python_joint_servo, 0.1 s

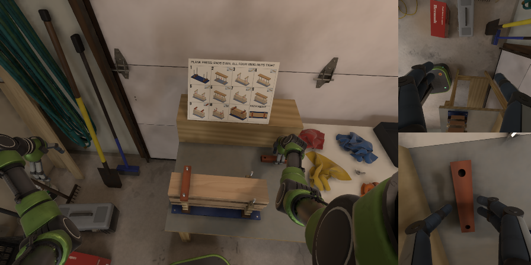R joints 35 26 48 22 -37 147, 570 -532 39, -1 1 -100, -97 26 1, 45, tips 0 -32 146, 12 30 147, -12 31 147. L joints 34 28 80 30 -81 132, 602 512 251, 0 0 -100, 96 -27 0, 112, tips 0 66 145, 12 -64 146, -12 -64 147. Torso joints 779. Base. Camera 109 -14 977, 60 -11 -79, -18 -98 0
right.servo_j([0.611, 0.446, 0.833, 0.376, -0.651, 2.566])
right.gripper.move(0.045)
right.move_thumb(0.000, -0.032, 0.146)
right.move_index(0.012, 0.030, 0.147)
right.move_middle(-0.012, 0.031, 0.147)
left.servo_j([0.601, 0.488, 1.393, 0.520, -1.407, 2.310])
left.gripper.move(0.112)
left.move_thumb(0.000, 0.066, 0.145)
left.move_index(0.012, -0.064, 0.146)
left.move_middle(-0.012, -0.064, 0.147)
torso.move(0.779)
base.move(0.000, 0.000, 0.000)

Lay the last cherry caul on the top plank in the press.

right.servo_j([0.611, 0.474, 0.733, 0.416, -0.581, 2.517])
right.move_thumb(0.000, -0.031, 0.145)
right.move_middle(-0.012, 0.030, 0.147)
left.servo_j([0.602, 0.487, 1.395, 0.520, -1.408, 2.310])
